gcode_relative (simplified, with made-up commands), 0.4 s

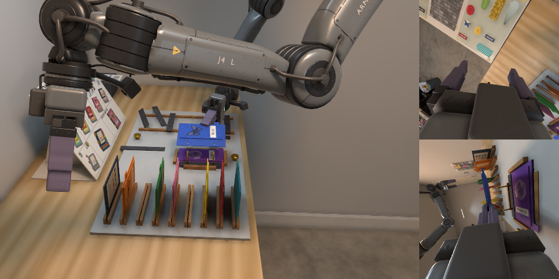R 160 -244 927, 72 68 -16, -8 -16 -98, 4. L 634 266 1177, 25 28 -93, -12 -94 -31, 94. Base. Camera 657 779 1496, -39 -78 -48, -90 43 4

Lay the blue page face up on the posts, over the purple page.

T1 G91 G1 X0.4 Y-0.4 Z-25.6 A0.5 B-0.1 C0.0 S0.0
